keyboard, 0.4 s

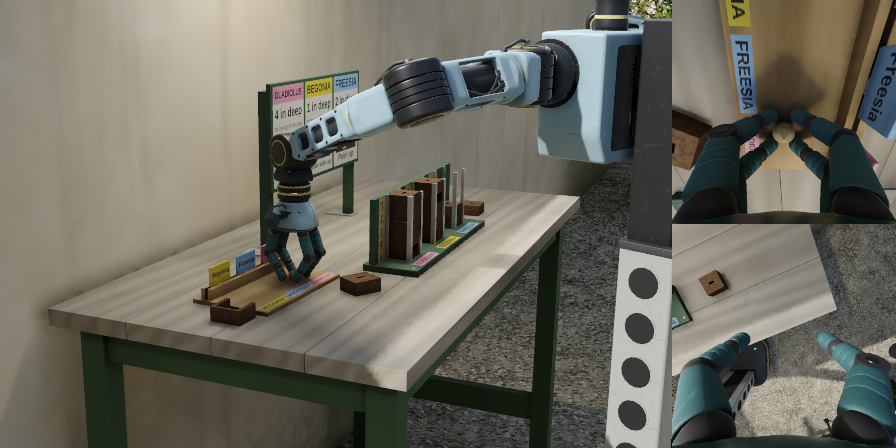R 572 259 2204, -17 97 18, 73 0 69, 69, tips 19 -43 131, 19 43 131, -19 92 115, -19 -92 115. L -74 475 1593, 0 100 0, -89 0 46, 12, tips 19 14 131, 19 -14 131, -19 -14 131, -19 14 131. Base. Camera 498, 0 24 97, 100 0 0

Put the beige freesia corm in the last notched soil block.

R> x1 L> a14 f1 s30
